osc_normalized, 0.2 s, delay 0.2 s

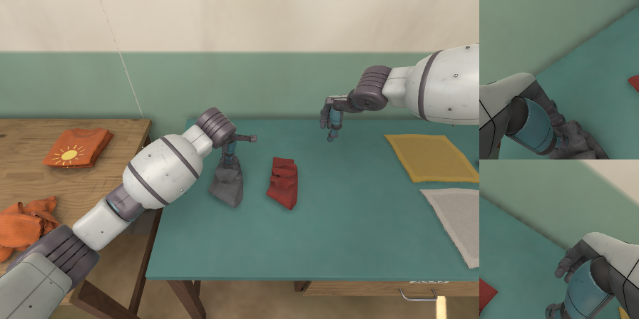R 830 -306 948, 0 0 -100, 100 -1 0, 49, tips 21 23 153, 30 93 155, 5 93 154. L 790 40 858, 0 0 -100, -100 0 0, 0, tips 21 -43 155, 31 -61 154, 6 -62 155. Base. Head 0 46. Camera 189 0 1459, 70 0 -72, 0 -100 0

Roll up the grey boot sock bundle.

[0.000, 0.000, 0.000, 0.000, 0.000, 0.000, 0.17, 0.000, 0.000, 0.000, 0.000, 0.000, 0.000, 0.000, 0.000, 0.000, -0.054, 0.001, 0.066, 0.000, 0.000, 0.000, 1.00, 0.000, 0.000, 0.000, 0.000, 0.000, 0.000, 0.000, 0.000, 0.000, 0.000, 0.000, 0.000, 0.000, 0.000]
